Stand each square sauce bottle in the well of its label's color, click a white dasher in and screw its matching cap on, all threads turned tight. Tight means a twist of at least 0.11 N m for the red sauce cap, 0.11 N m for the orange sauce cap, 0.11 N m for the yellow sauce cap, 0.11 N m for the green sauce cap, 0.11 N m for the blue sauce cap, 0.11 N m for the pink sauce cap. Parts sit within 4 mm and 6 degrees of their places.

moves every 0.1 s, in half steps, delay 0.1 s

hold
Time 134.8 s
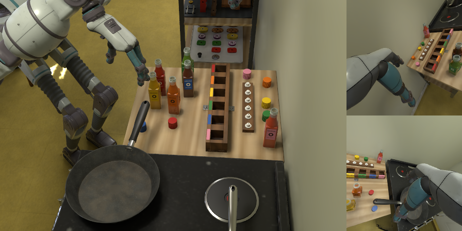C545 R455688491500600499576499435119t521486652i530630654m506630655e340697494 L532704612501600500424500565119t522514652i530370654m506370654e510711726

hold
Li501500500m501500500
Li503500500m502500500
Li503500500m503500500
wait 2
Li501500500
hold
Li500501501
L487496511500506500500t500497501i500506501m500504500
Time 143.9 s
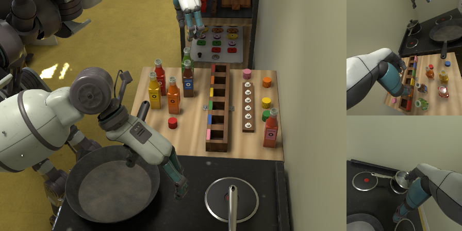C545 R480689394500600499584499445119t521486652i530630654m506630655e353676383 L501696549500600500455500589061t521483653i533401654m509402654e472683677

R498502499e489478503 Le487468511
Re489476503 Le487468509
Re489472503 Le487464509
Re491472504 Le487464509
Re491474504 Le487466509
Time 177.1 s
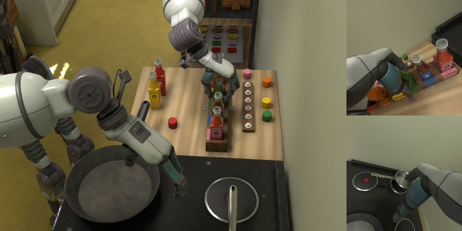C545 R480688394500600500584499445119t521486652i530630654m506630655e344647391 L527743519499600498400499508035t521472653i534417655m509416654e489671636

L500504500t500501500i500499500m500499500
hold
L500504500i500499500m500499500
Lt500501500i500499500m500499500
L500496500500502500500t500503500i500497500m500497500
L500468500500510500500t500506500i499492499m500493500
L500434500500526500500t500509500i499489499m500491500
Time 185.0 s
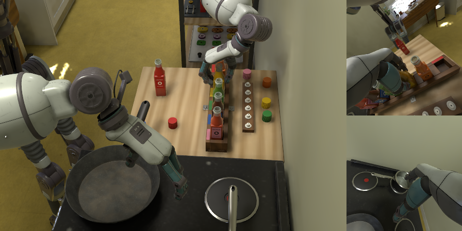C545 R480688394500600500584500445119t521486652i530630654m506630655e344647391 L528742536502600497599498489034t521470653i534416654m510416655e493671621

hold
hold
hold
hold
L500504500t502483496i499508498m499508497
Lt501494499i500503499m500503499
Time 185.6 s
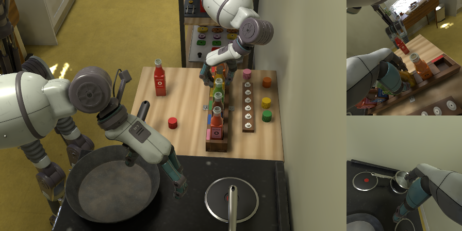C545 R480688394500600500584499445119t521486652i530630654m506630655e344647391 L528743536502600498599498489034t521471653i534416654m510416655e493671619

Lt500501500i500499500m500499500
L500504500
L500504500i500499500m500499500
L500498500t500501500i500499500m500499500
L500470500t500502500i500497500m500497500
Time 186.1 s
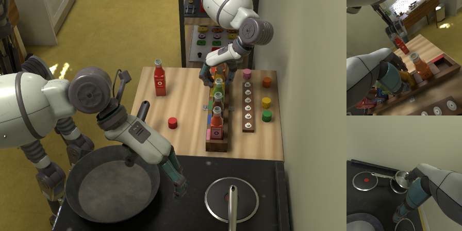C545 R480688394500600500584500445119t521486652i530630654m506630655e344647391 L528744536502600498599498489038t521473653i534414654m509414655e493672619

L500436500t500506500i500493500m500492500
L500404500500498500500t500509500i500490500m500490500e504460509
L491394502502496501500i500491500m500491500e504454516
L460410510502494501500e498464539
L422446523501494502500e487482563
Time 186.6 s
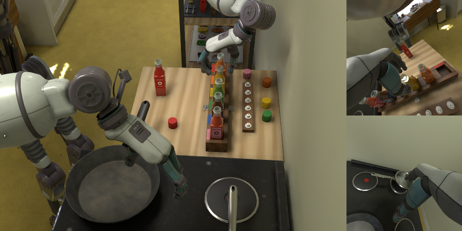C545 R480688394501600500584499445119t521486652i530630654m506630655e344647391 L528726536502600498600498490057t521481653i534404654m510404655e494664621

L398474533501494502500e479494577
L387488536501494502500e477498579
L379504536501494502500e476502576
L379506534501494504500e473502571
L382504533499494504500e472500567
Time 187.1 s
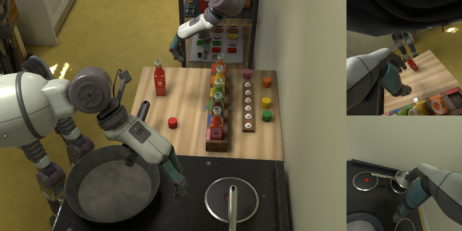C545 R480689394500600500584500445119t521486652i530630654m506630655e344647391 L502718544503600500600497496060t521482653i534402654m510402655e489662640

L386508532499496504500e474500559
L401514530501496504500e477504546
L428512520501496504500e483502533
L461508513
L484508504
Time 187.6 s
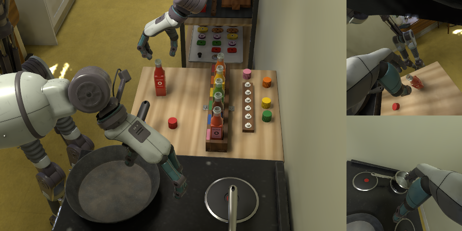C545 R480687394501600499584499445119t521486652i530630654m506630655e343646391 L476720550502600500600498500060t521482653i534402654m510402655e483661654

hold
hold
L500520500t500496500i500501500m499502500
L499542502t500493500i500505500m499505500
L499564502m500505500
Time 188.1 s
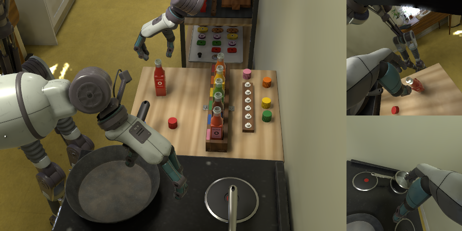C545 R480688394500600500584499445119t521486652i530630654m506630655e344647391 L474722551501600500600499500059t521482653i534402654m509402655e482662654

L502574501t500495500i500505500m500505500
L500578500t500496500i500505500m500505500
L500574500t500496500m500505500e500520494
L500556500t500496500i500504500m500505500
L500534500t500496500i500504500m500505500
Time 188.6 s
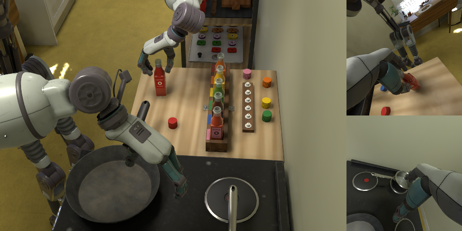C545 R480688394500600500584499445119t521486652i530630654m506630655e344647391 L474741551500600500600500500043t521474653i534410654m509410655e482669653

L498516499t500496500i500504500m500505500
Lt500500499i500504500m500500499
Lt500496499i500501500m500502499
Lt501487497i499504499m500505498
Lt502479495i499507498m500509497
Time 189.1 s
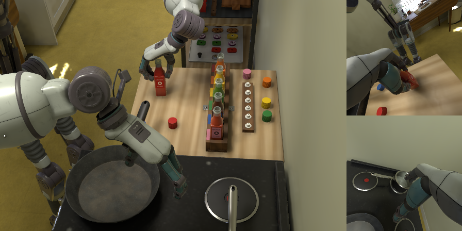C545 R480688394500600500584499445119t521486652i530630654m506630655e344647391 L474745551501600500600499500038t521472653i534414655m509414654e482670652

Lt502478495i499509498m499510497
hold
L499494502
L503466503501502498500m500510497
L514432504
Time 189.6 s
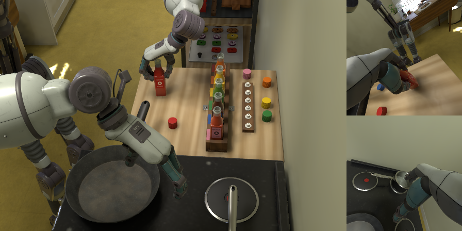C545 R480688394500600500584499445119t521486652i530630654m506630655e344647391 L474745551501600500600499500035t522469653i534414654m509414654e482670653

L544418512503504497500
L577426522507506496500e507466498
L606454530508506494500e508472492
L621482534506506493500e510482486
L627500538508506494500
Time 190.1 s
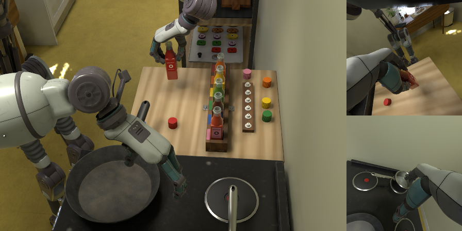C545 R480688394501600500584499445119t521486652i530630654m506630655e344647391 L488728556505600503600496496035t522469653i534414654m509414654e483663653

L627504538508506492500
L627502538506506491500
L619506536506506491500
L596510530506506491500e515496469
L571512521e511496476
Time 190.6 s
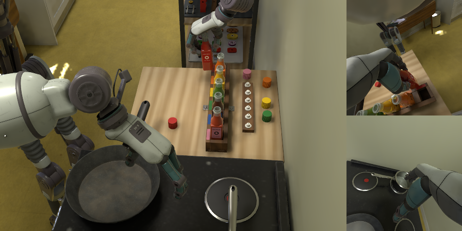C545 R480688394500600499584499445119t521486652i530630654m506630655e344647391 L521729566509599507599492491035t522469653i534414654m509414654e486663648

L539508510503502495500
hold
hold
hold
L500508500
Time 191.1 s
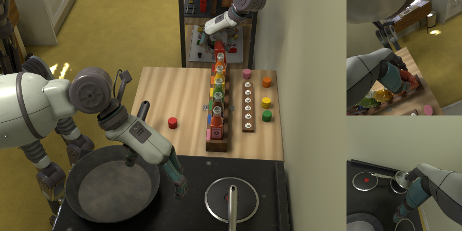C545 R480688394500600500584499445119t521486652i530630654m506630655e344647391 L531731569512599510599489489035t522469653i534414654m509414654e487662644

L499516498500502500500t500481495
L493516494
L488508491
L489504493499500502500
L496506499497500503500
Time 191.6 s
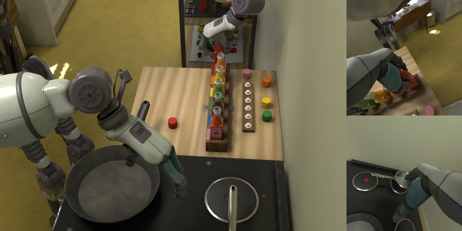C545 R480688394500600500584499445119t521486652i530630654m506630655e344647391 L530733568512599510599489488035t521469653i534414654m509414654e487663644

L507518506494500507500
L516528510491500512500
L518534511490500514500
L516534510493500513500
L509526506494500509500
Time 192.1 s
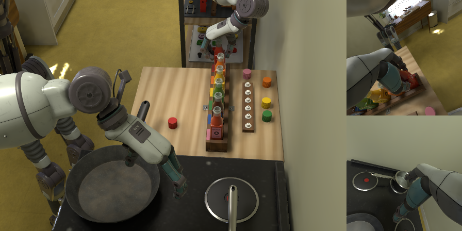C545 R480688394500600500584499445119t521486652i530630654m506630655e344647391 L531739570505600504599496488035t521469653i534414654m509414654e487666643

L503516505
hold
L499500502500500500500
hold
hold
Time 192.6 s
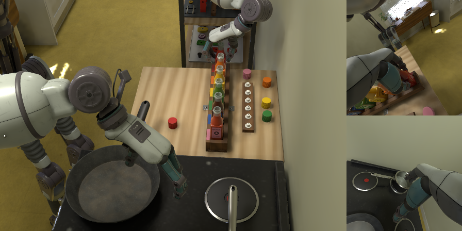C545 R480688394500600500584499445119t521486652i530630654m506630655e344647391 L532743571501600501599500488035t521469653i534414654m509414654e487668642

L501504498t501485497i499507498m499508498
L500506500t500495499i500502499m500503499
Lt500501500i500499500m500499500
hold
Li500499500m500499500
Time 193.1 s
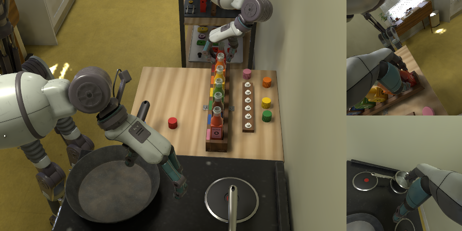C545 R480688394500600500584499445119t521486652i530630654m506630655e344647391 L532743571500600501599500488037t521471653i534414654m509414654e487669642

L501498498t500500499i500499500m500499500
L500478500t500502500i500496500m500496500e502486501
L500456500t500507500i500493500m500493500e503478505
L500432500t500510500i500491500m500491500e502472509
L498422499t500507500i500494500m500494500e502474509
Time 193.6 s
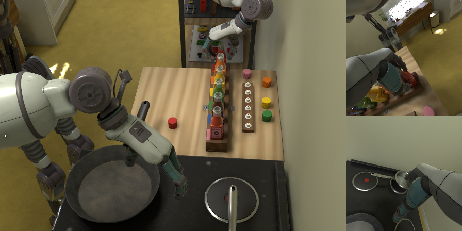C545 R480688394501600500584499445119t521486652i530630654m506630655e344647391 L533739570501600501599499488044t521474653i534409654m509409654e487666643

L501420498e500474506
L500436500e501480502
L500466500
L502490501
L502500501
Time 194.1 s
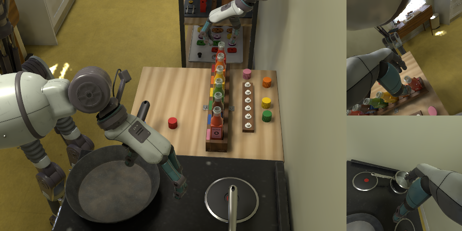C545 R480688394500600500584500445119t521486652i530630654m506630655e344647391 L532722570501600501599499488057t521481653i534403654m509403654e487661644

hold
hold
Lt500504501i498495501m499505498
Lt500513502i495484502m498525485
Lt500524501i492476501m498539461
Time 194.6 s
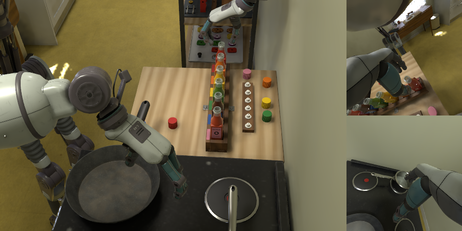C545 R480688394500600500584499445119t521486652i530630654m506630655e344647391 L532722571500600501599500488058t521482653i533402655m509404654e487661644

Lt501526498i491478498m500533450
Lt501520497i493484496m501517461
Lm501502480
Lt500504499m501501490
hold
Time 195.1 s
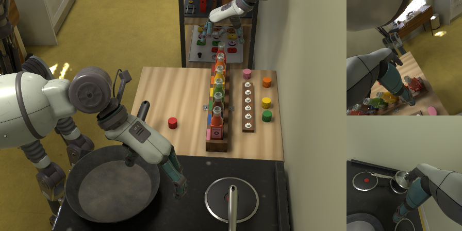C545 R480688394500600500584499445119t521486652i530630654m506630655e344647391 L532722571500600501599500488084t522513652i522372653m508445598e487661644

hold
hold
hold
hold
L501494498500488500500t500492501i499510502
L503488497500472500500t500488501i499514502
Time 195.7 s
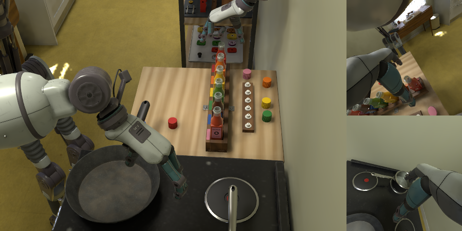C545 R480688394500600500584499445119t521486652i530630654m506630655e344647391 L532722570500600501599500489084t522513652i522371653m509446593e487661644

L510484494500456500500t500487501i500515501
L515484491500448500500t500489500i500512500
L520486487498442499500t500489500i500510500e490492520
L523490485498440499500t500489500i500510500e490492522
L525492484498438499500t500489500i500511500e489494526
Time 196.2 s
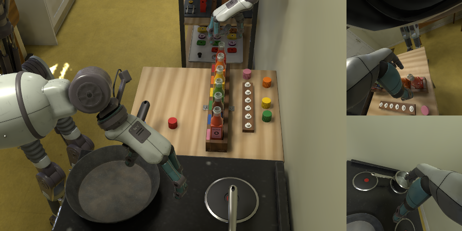C545 R480688394500600500584499445119t521486652i530630654m506630655e344647391 L536718568500600501594499533054t522494653i521393655m509446593e486660648

L523496483498438499500t500489500i500511500
L525496484498438499500t499489500i500511500
L525494484498438499500t500490500i501511500
L523498483498438499500t500491500i501511500
L523500485499438498500t500491500i501510500
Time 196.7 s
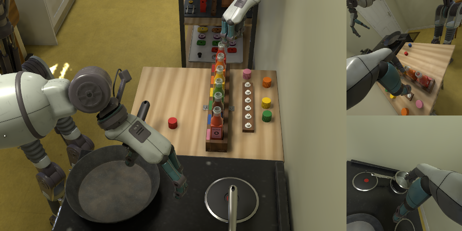C545 R480688394500600500584499445119t521486652i530630654m506630655e344647391 L542717564499600501562499578029t521478653i522410655m509446593e483659655

L523502485499438498500t500491500i501505500e480490538
L523504483497438497500t500501500i500501500e480488536
L523508483497438497500t501496499i501506499m500500498e481490534
L521512485499438498500t500499500i500501500m499500500
L520516487499438498500t500496500i500501500
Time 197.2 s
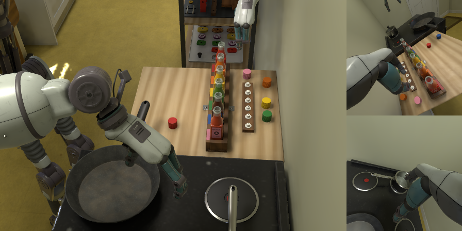C545 R480688394500600500584499445119t521486652i530630654m506630655e344647391 L549719560499600501510499600017t522470653i523419654m509446592e478658663

L518518486499438498500t500497501m500500501
L516522488499438498500t500496499i500504499
L513528489499442498500t501489497i502512497m501500497
L516548488499460498500t500498500i500499500m500499500
L518570486501480496500t500494499i500503499m500500498e508512484
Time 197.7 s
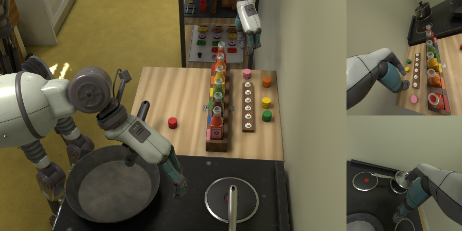C545 R480688394500600500584499445119t521486652i530630654m506630655e344647391 L553725557499600500457500590005t522461652i524426653m509446591e474657668

L518584486t499504502i499493502m500500502e512518476
L515586490m500500501e512522478
L505588495e509526482
L502578499t500502500e506524487
L502556499499500498500
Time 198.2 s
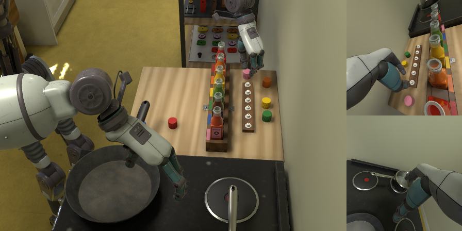C545 R480689394500600500584500445119t521486652i530630654m506630655e344647391 L557746554500600501453499588012t521464653i523419655m509446593e477662663

L499550502
L500528500
hold
L500500500
hold
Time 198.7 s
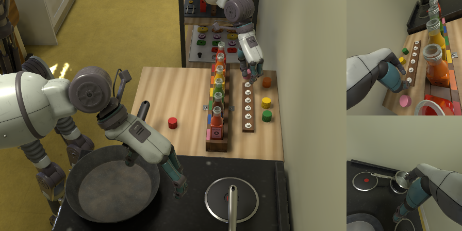C545 R480688394500600500584499445119t521486652i530630654m506630655e344647391 L558754554501600500453500588012t521465653i523419655m509445593e478666661

hold
hold
L501516498t500496500i500503500
L501532498t500495500i500504500
L501536498t500495500i500505500
L500528500t500496500i500505500
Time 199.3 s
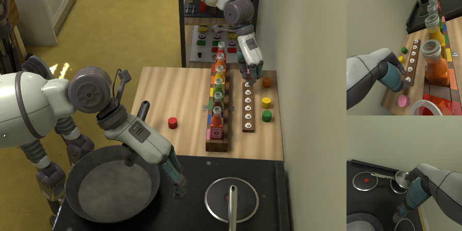C545 R480688394500600500584499445119t521486652i530630654m506630655e344647391 L557757554501600500453500588008t521462653i523422655m509445593e478667660

L500514500t500496500i501505500
Lt500496500i501505500
Lt500496500i501505500
Lt500496500i501506500
Lt500498499i500503499
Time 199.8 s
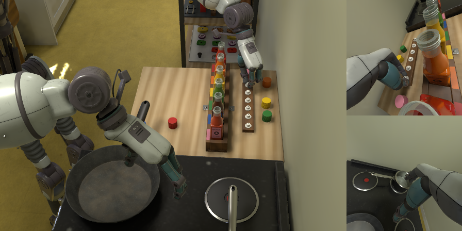C545 R480688394500600500584499445119t521486652i530630654m506630655e344647391 L558760553501600500452501588000t522457653i524427656m509445593e479668659

L499502504t500494498i501507497m500500498
L499476504t501490497i502511496m500501496
L499440502t501489497i502512496
L498400501t501490497i501510497m500500496e492460521
L493382504t501494498i501506498m500500496e489456526
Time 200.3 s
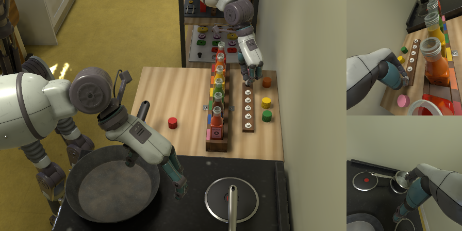C545 R480688394500600500584499445119t521486652i530630654m506630655e344647391 L558755554501600500453500588000t521456653i524429655m509446589e478667661

L487374509t501495499i501504499m500500496e485458531
L477382515499500502500t501494498i501506498m500500496e483464533
L464390526t501492498i501507498m500500496e471466546
L449402538t501491497i501509497m500500496e460468556
L425442555t502490497i502510497m500500496e445476568
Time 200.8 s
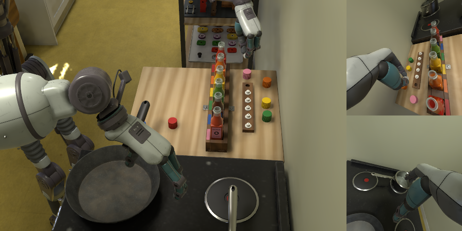C545 R480688394501600500584499445119t521486652i530630654m506630655e344647391 L552724557501600500452501588000t521456653i524429655m509446583e473656670

L413478564t502489496i502511496m500499497
L423506556t502490497
L447518538m500499499
L475514516
Lt502491497i501508497
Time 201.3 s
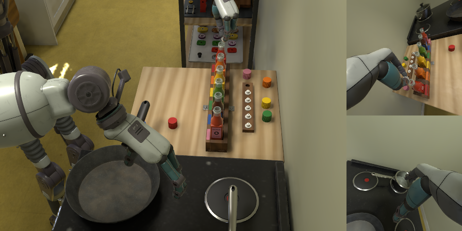C545 R480688395500600500584499445119t521486652i530630654m506630655e344647392 L534717570502600500452501588000t521456653i525429655m509445579e458651686

L500504500t501495499i500505499
Lt501496499i500504499m500500501
Lm500500502
hold
hold
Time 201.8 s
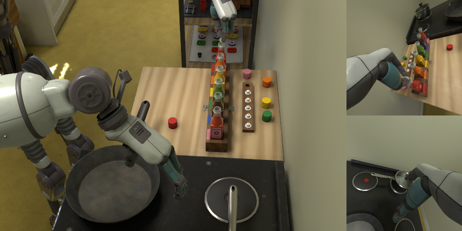C545 R480688394500600500584499445119t521486652i530630654m506630655e344647391 L533718571501600500452501588000t522456653i524428655m509445580e458651687

L500500500
hold
hold
hold
L498504501498500499500t501495499
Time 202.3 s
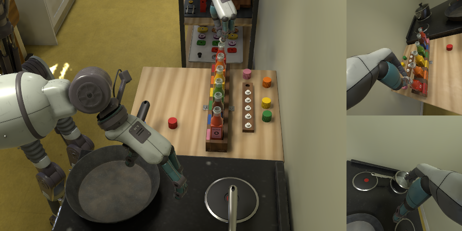C545 R480688394500600500584499445119t521486652i530630654m506630655e344647391 L533718571501600500452500588000t522456653i524428655m509445581e457651687

L498510501495500497500i501506498
L498514501t501494498
L500516500m500500499
L501520498
L500524500
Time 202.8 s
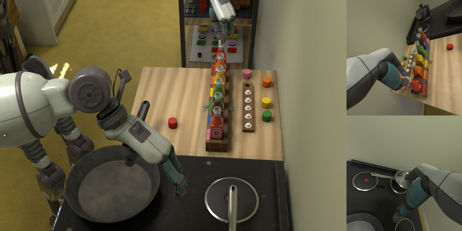C545 R480688394500600500584499445119t521486652i530630654m506630655e344647391 L532721571502600498452503588000t522456653i524429655m509445580e456651688

L500524500
L499530502t502492498i501506498
L499534502t501491498i501508498m500500499
L501536502t501490498i501510497
Lt501489497i502511496
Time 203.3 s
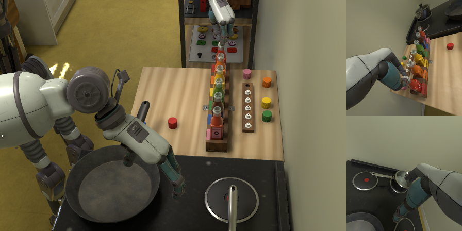C545 R479688394501600500584499445119t521486652i530630654m506630655e344647392 L532723571503600497452504588000t521456652i524429654m509445579e457652687

Lt502487497i502513496
L501524502
L501512502t502487496
L502500501
L502492501
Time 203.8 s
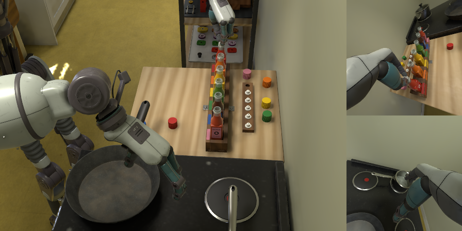C545 R480689394500600500584500445119t521486652i530630654m506630655e344647391 L532723571503600497452504588000t521455653i524429655m509445579e457652688

L502490501
Lt501489497i502511496
Lt501488496i502513495
Lt501487496
Lt502486496
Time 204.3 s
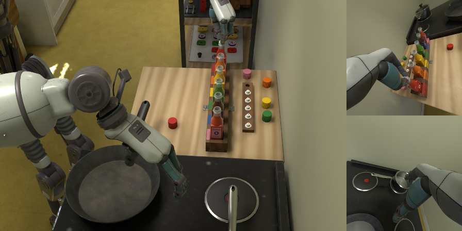C545 R480687394501600500584499445119t521486652i530630654m506630655e344646391 L532721571502600497452503588000t521456653i524430655m509445579e456652688

L500502500t502490497i502510497
L500506500t501497499i501503499
L500510500t500501500i500499500
hold
Lt500501500
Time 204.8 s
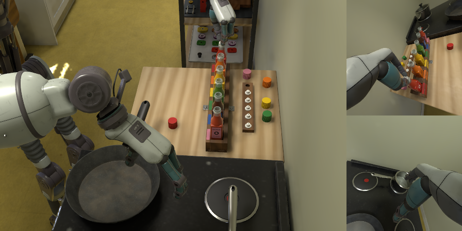C545 R480688394501600500584499445119t521486652i530630654m506630655e344646391 L533722571502600497452503588000t521457653i525429655m509445579e457652688

Lt500501500i500499500
L502498501t500503500i499497500
L505474495t500507500i498491500m500501503
L515452483t501508500i499490500m500500505
L540464451502496501500t501505500i499494500m500503507
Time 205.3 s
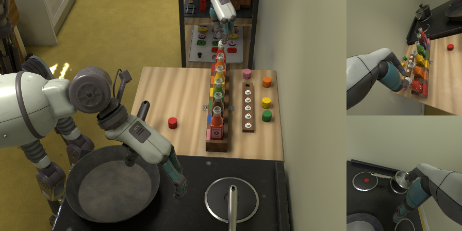C545 R480688394500600500584499445119t521486652i530630654m506630655e344647391 L533719570502600497452504588008t520462653i523423655m509445581e457652687

L564496422501494502500m500501508e571512428
L574532408501494502500m500499505
L573554412502494501500m500498505
L561582427502494499500m500500503
L545598446501494498500m500500503
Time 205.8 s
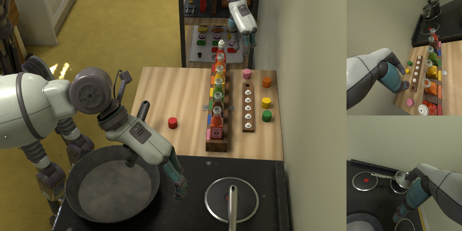C545 R481688394500600500584500445119t521486652i530630654m506630655e344647391 L550723550500600499448501586013t521466653i523419655m509445590e473655670

L528614464501494498500e531534446
L519618476501494498500
L511606489502494499500
L503586495
L501548498
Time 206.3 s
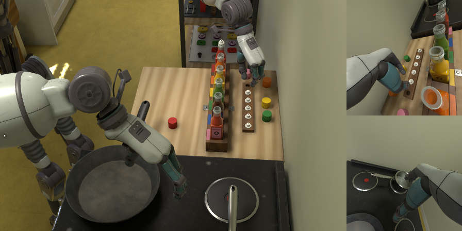C545 R480688394500600500584499445119t521486652i530630654m506630655e344647391 L556750543500600500444500583013t521466653i523419655m509445592e481665656

L499518502498498499500
hold
Lm500500501
hold
hold
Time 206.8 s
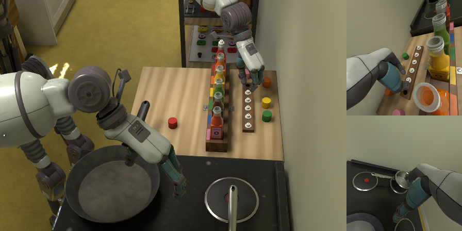C545 R480688394501600500584499445119t521486652i530630654m506630655e344647391 L556754543500600500443500582013t521466653i523419655m509446593e481667655

L502502499
L502502499
hold
hold
hold
L501516498t500497500i500503500
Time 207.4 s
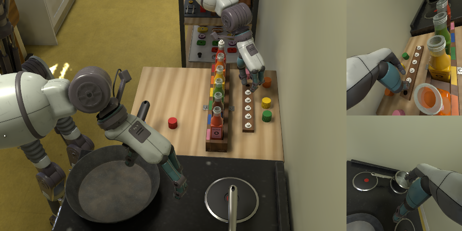C545 R480688394500600500584499445119t521486652i530630654m506630655e344647391 L557754543500600500443500582013t521466653i523419655m509446593e481667655

L501530498t500496500i501505500
L498536499t500496500
L500526500t500496500i501505500
L500516500t500497500i500505500
L499508502502500499500t500497500i500504500
